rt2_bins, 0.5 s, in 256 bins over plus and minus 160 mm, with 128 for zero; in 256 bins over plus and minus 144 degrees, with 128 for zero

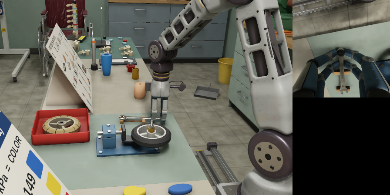R 551 -402 20, 1 0 -100, 17 99 0, 16, tips 18 -17 147, 18 15 147, -18 14 147, -18 -12 147. Camera 805 630 551, -18 -90 -39, -98 18 4

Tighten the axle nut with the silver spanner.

0 128 128 133 128 128 128 255 128 138 123 128 113 120 128 112 120 128 143 120
